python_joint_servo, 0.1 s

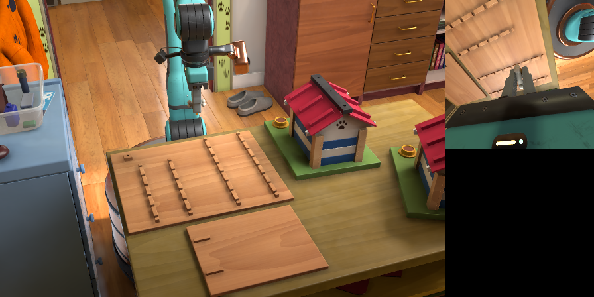R joints 19 -17 112 -1 85 -90, 455 -136 173, 0 -1 -100, -95 33 0, 13. Camera 1525 -630 839, -73 39 -56, 47 88 -1
arm.servo_j([0.325, -0.304, 1.963, -0.012, 1.479, -1.564])
arm.gripper.move(0.013)

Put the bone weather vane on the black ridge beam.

arm.servo_j([0.178, -0.288, 1.908, -0.004, 1.517, -1.435])
arm.gripper.move(0.000)
